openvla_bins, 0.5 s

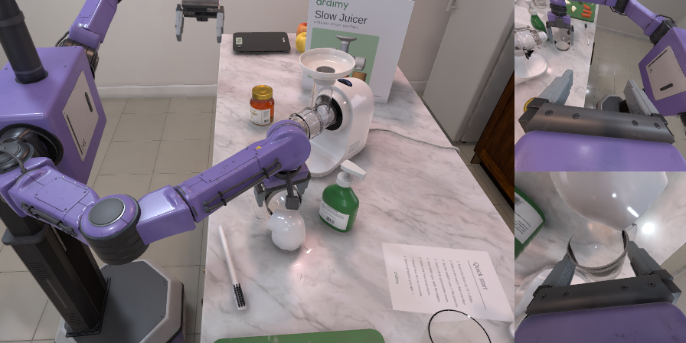R 54 53 892, -2 50 86, -95 27 -17, 94. L -153 -357 985, -1 96 -28, -100 -3 -4, 94. Camera 1698, 1 -74 -67

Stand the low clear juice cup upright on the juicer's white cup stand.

128 129 129 130 128 128 202 128 128 128 128 128 128 255
